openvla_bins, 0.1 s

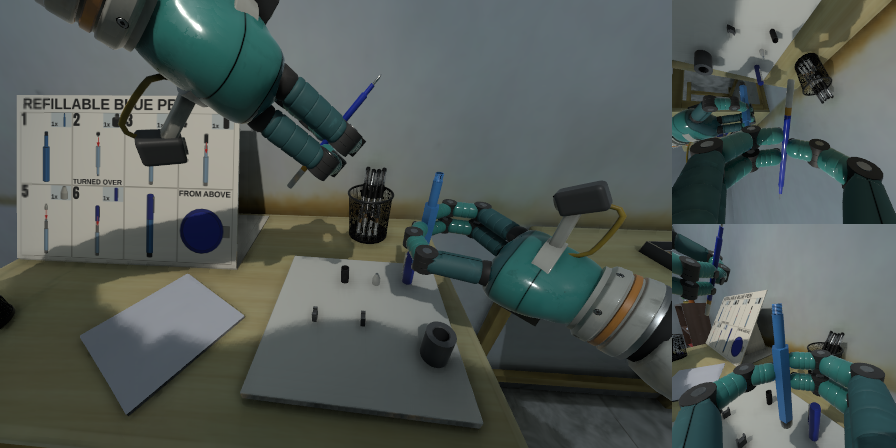R 97 -3 281, -63 -40 67, 78 -34 53, 9, tips 0 -15 129, 12 11 129, -12 11 130. L 0 -76 228, 60 21 77, -46 -70 55, 2, tips 0 11 129, 12 -8 131, -12 -9 130. Base. Head 6 32. Camera 296, 0 -85 -52

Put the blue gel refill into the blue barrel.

126 129 128 128 128 128 0 128 128 128 128 128 128 128 128 128 138 119 123 132 137 105 0 128 128 128 128 128 128 128 128 128 128 128 128 128 128
